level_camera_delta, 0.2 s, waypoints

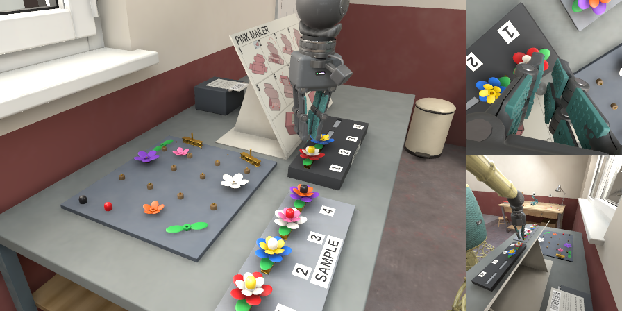R 150 292 657, 0 100 -1, -98 0 -18, 13. Base. Camera 404, 0 48 88, 100 -1 0

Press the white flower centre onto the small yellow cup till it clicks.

R535505534501500499487
